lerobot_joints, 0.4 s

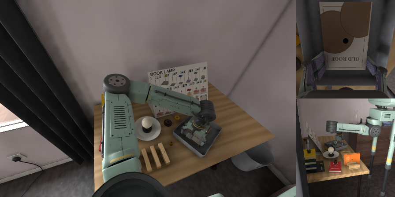R joints -1 97 102 122 -86 -73 -56, 448 -368 18, 4 -8 -100, -91 -41 0, 99. Torso joints 612. Base. Head -20 44. Camera 234 -28 625, 68 -24 -70, -33 -94 0
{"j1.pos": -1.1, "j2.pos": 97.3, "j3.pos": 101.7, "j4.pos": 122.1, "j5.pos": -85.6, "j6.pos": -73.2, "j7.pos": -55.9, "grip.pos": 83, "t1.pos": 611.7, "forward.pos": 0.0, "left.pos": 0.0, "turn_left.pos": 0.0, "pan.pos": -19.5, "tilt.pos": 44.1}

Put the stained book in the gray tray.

{"j1.pos": -1.1, "j2.pos": 97.2, "j3.pos": 101.7, "j4.pos": 122.1, "j5.pos": -85.5, "j6.pos": -73.2, "j7.pos": -55.9, "grip.pos": 96, "t1.pos": 611.8, "forward.pos": -0.1, "left.pos": 0.1, "turn_left.pos": 0.0, "pan.pos": -19.5, "tilt.pos": 44.0}
